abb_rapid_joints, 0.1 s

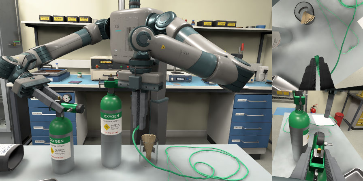R joints 66 13 -76 68 -57 68 -78, 594 144 251, -39 77 -50, 89 46 0, 33. L joints 35 58 -29 117 71 -110 55, 494 412 231, -1 0 -100, -24 97 1, 9. Torso joints 853. Base. Camera 946 774 472, -75 -63 -22, -65 76 2
T_ROB_R: MoveAbsJ [66.2,12.9,-75.7,67.8,-57.0,67.8,-78.2], vmax, fine, tool0;
T_ROB_R: g_MoveTo 32.9;
T_ROB_L: MoveAbsJ [34.6,58.4,-28.9,117.3,70.8,-110.2,54.9], vmax, fine, tool0;
T_ROB_L: g_MoveTo 9.1;
Set_torso [852.8];
Set_base [0.0,0.0,0.0];

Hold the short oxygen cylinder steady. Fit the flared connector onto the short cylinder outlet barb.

T_ROB_R: g_MoveTo 0.4;
T_ROB_L: MoveAbsJ [48.0,52.4,-40.6,109.2,70.3,-109.8,60.0], vmax, fine, tool0;
T_ROB_L: g_MoveTo 0.0;
